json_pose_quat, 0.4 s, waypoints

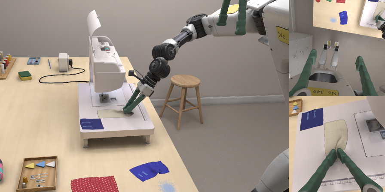R 614 -436 856, 58 0 -82, 0 -100 0, 3. L 349 -64 1328, 0 0 -100, 0 -100 0, 124. Camera 842 890 1517, -21 -89 -40, -98 20 6
{"right": {"position": [0.614, -0.436, 0.856], "rotation": [0.001, -0.953, 0.001, -0.303], "gripper": 0.003}, "left": {"position": [0.349, -0.064, 1.328], "rotation": [0.000, 1.000, 0.000, 0.000], "gripper": 0.124}}

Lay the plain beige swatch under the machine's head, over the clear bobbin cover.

{"right": {"position": [0.606, -0.436, 0.853], "rotation": [0.000, -0.953, 0.001, -0.303], "gripper": 0.045}}
